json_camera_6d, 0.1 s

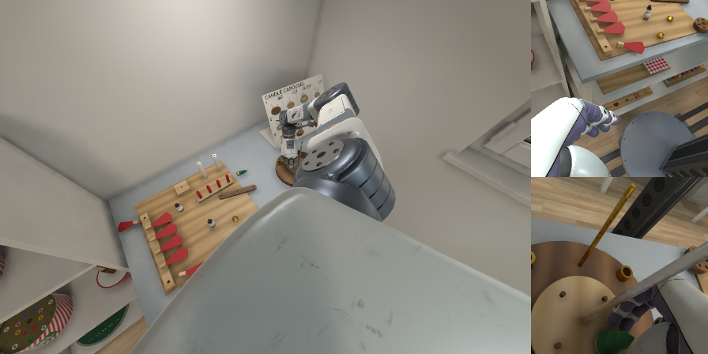R 132 -82 915, 4 47 88, 5 88 -48, 30, tips 15 24 125, 24 69 125, 7 69 126, -10 40 65, -21 39 59. L -262 542 249, 68 42 61, 41 47 -78, 96, tips 15 12 123, 21 -106 124, 4 -106 125, -13 -107 122, -28 -104 102. Base. Head -58 55. Camera 1521, 0 -57 -82
{"right": {"position": [0.132, -0.082, 0.915], "rotation": [0.998, -0.059, -0.009, 0.048, 0.879, -0.475], "gripper": 0.030, "thumb": [0.015, 0.024, 0.125], "index": [0.024, 0.069, 0.125], "middle": [0.007, 0.069, 0.126], "ring": [-0.010, 0.040, 0.065], "little": [-0.021, 0.039, 0.059]}, "left": {"position": [-0.262, 0.542, 0.249], "rotation": [0.611, -0.778, -0.148, 0.410, 0.471, -0.781], "gripper": 0.096, "thumb": [0.015, 0.012, 0.123], "index": [0.021, -0.106, 0.124], "middle": [0.004, -0.106, 0.125], "ring": [-0.013, -0.107, 0.122], "little": [-0.028, -0.104, 0.102]}, "base": [0.000, 0.000, 0.000], "head": [-1.013, 0.958]}

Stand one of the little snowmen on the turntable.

{"right": {"position": [0.133, -0.098, 0.891], "rotation": [0.998, -0.059, -0.009, 0.048, 0.879, -0.475], "gripper": 0.030, "thumb": [0.015, 0.025, 0.125], "index": [0.024, 0.070, 0.125], "middle": [0.007, 0.070, 0.126], "ring": [-0.010, 0.040, 0.066], "little": [-0.021, 0.039, 0.059]}, "left": {"position": [-0.262, 0.542, 0.248], "rotation": [0.611, -0.778, -0.148, 0.410, 0.471, -0.781], "gripper": 0.096, "thumb": [0.015, 0.012, 0.123], "index": [0.021, -0.106, 0.124], "middle": [0.004, -0.106, 0.125], "ring": [-0.013, -0.107, 0.122], "little": [-0.028, -0.104, 0.102]}, "base": [0.000, 0.000, 0.000], "head": [-1.011, 0.958]}
